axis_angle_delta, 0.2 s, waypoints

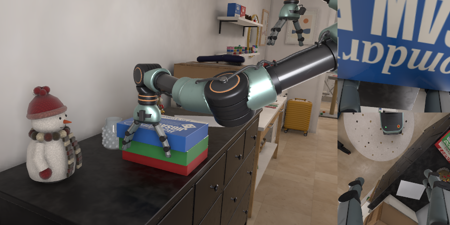R 625 7 438, 0 0 -100, 0 100 0, 126, tips 0 -75 146, 12 74 147, -12 74 147. L 441 632 91, -1 1 -100, -64 -77 0, 126, tips 0 75 145, 12 -74 147, -12 -74 147. Camera -405 834 430, 92 -30 -24, -30 -95 4

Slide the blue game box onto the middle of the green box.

right position: 0.0 0.0 0.0; rotation: -0.18 0.98 -0.05 0.1
left position: 1.1 -0.5 0.0; rotation: -0.67 -0.74 -0.02 1.5; index: 0.0 0.0 0.0; middle: 0.0 0.0 0.0
